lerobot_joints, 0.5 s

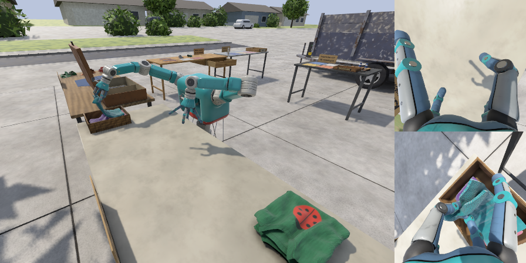R joints 114 47 -105 49 -72 59 26, 737 -287 200, 57 0 -82, -82 1 -57, 2, tips 0 -7 123, 76 0 122, 0 9 123, -75 0 122. L joints 132 98 -105 129 -73 80 -81, 385 332 177, 26 -1 -97, -69 -70 -18, 91, tips 0 52 123, 96 0 109, 0 -52 123, -92 0 112. Torso joints 299. Base. Camera 892 1174 640, -50 -72 -49, -82 58 -1
{"right_j1.pos": 114.4, "right_j2.pos": 46.9, "right_j3.pos": -104.7, "right_j4.pos": 49.1, "right_j5.pos": -72.3, "right_j6.pos": 59.0, "right_j7.pos": 25.6, "right_grip.pos": 2, "right_thumb_x.pos": 0.0, "right_thumb_y.pos": -6.6, "right_thumb_z.pos": 122.8, "right_index_x.pos": 75.6, "right_index_y.pos": 0.0, "right_index_z.pos": 121.9, "right_middle_x.pos": 0.0, "right_middle_y.pos": 8.8, "right_middle_z.pos": 122.7, "right_ring_x.pos": -75.3, "right_ring_y.pos": 0.0, "right_ring_z.pos": 121.8, "left_j1.pos": 132.5, "left_j2.pos": 97.8, "left_j3.pos": -104.8, "left_j4.pos": 129.4, "left_j5.pos": -72.7, "left_j6.pos": 80.2, "left_j7.pos": -81.3, "left_grip.pos": 72, "left_thumb_x.pos": 0.0, "left_thumb_y.pos": 52.5, "left_thumb_z.pos": 123.4, "left_index_x.pos": 96.3, "left_index_y.pos": 0.0, "left_index_z.pos": 108.6, "left_middle_x.pos": 0.0, "left_middle_y.pos": -52.1, "left_middle_z.pos": 123.4, "left_ring_x.pos": -92.2, "left_ring_y.pos": 0.0, "left_ring_z.pos": 112.1, "t1.pos": 298.6, "forward.pos": 0.0, "left.pos": 0.0, "turn_left.pos": 0.0}

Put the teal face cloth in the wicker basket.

{"right_j1.pos": 116.5, "right_j2.pos": 55.6, "right_j3.pos": -107.9, "right_j4.pos": 68.6, "right_j5.pos": -76.5, "right_j6.pos": 56.1, "right_j7.pos": 36.2, "right_grip.pos": 0, "right_thumb_x.pos": 0.0, "right_thumb_y.pos": 10.5, "right_thumb_z.pos": 111.3, "right_index_x.pos": 75.9, "right_index_y.pos": 0.0, "right_index_z.pos": 121.9, "right_middle_x.pos": 0.0, "right_middle_y.pos": -15.3, "right_middle_z.pos": 106.1, "right_ring_x.pos": -75.0, "right_ring_y.pos": 0.0, "right_ring_z.pos": 121.9, "left_j1.pos": 132.5, "left_j2.pos": 97.8, "left_j3.pos": -104.8, "left_j4.pos": 129.4, "left_j5.pos": -72.7, "left_j6.pos": 80.2, "left_j7.pos": -81.3, "left_grip.pos": 73, "left_thumb_x.pos": 0.0, "left_thumb_y.pos": 53.4, "left_thumb_z.pos": 123.3, "left_index_x.pos": 96.6, "left_index_y.pos": 0.0, "left_index_z.pos": 108.3, "left_middle_x.pos": 0.0, "left_middle_y.pos": -52.5, "left_middle_z.pos": 123.4, "left_ring_x.pos": -95.9, "left_ring_y.pos": 0.0, "left_ring_z.pos": 108.1, "t1.pos": 298.5, "forward.pos": -0.2, "left.pos": 0.0, "turn_left.pos": 0.0}
